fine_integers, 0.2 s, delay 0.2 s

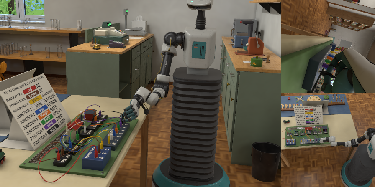R 640 -371 819, 52 -73 -44, 82 58 0, 0, tips 18 35 106, 19 56 108, 6 45 62, -10 43 56, -22 42 51. Base. Camera 2238 28 1416, -95 -18 -26, -19 98 2
64014,-37074,81924,9585,18430,-5950,0,1840,3542,10626,1881,5588,10826,632,4489,6249,-976,4338,5564,-2190,4182,5096,0,0,0

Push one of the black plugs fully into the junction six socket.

63926,-37058,81416,9601,18461,-5958,0,2150,5236,9622,2173,3997,9728,629,4497,6317,-986,4300,5569,-2135,4122,5154,-1,2,2
